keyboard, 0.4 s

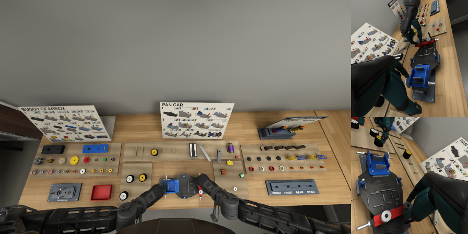R 143 812 -87, 1 100 0, -68 1 73, 7, tips 16 31 124, 16 62 125, 7 44 63, -10 43 56. L -93 777 -135, 0 100 0, -81 0 -58, 48, tips 15 -3 125, 15 -90 126, 6 -43 74, -10 -40 66. Base. Head 0 69. Camera 887, 0 93 36, 100 0 0

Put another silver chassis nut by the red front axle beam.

R> d1 f4 x7
